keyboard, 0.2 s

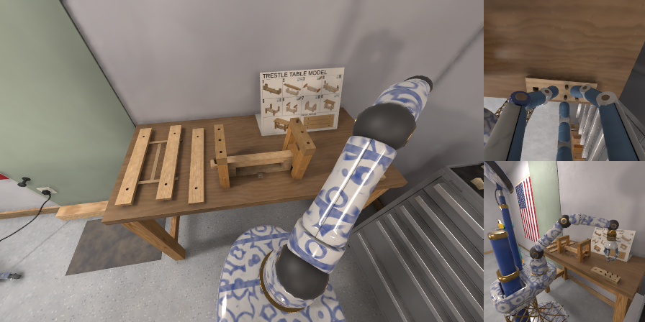R 504 519 489, 0 100 -1, 96 0 -29, 23, tips 0 -19 146, 17 10 146, -17 10 146. Base. Camera 642, 0 77 63, 100 0 0

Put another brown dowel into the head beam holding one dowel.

> d21 f17 s5 e2
